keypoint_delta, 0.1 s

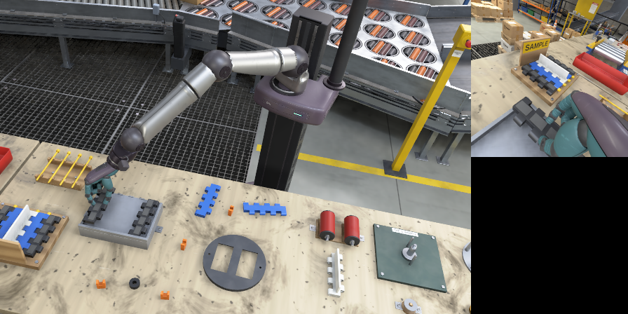R -318 1084 888, 4 95 -32, -99 -1 -17, 10, tips 15 29 124, 16 64 126, 6 45 63, -10 43 56, -22 42 51. Base. Camera 1163, 8 68 73, 99 -11 0

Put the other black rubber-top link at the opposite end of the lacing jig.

R501502499487500498507500502t502512497i502488497m500500500r500500500l500500500 B500500500
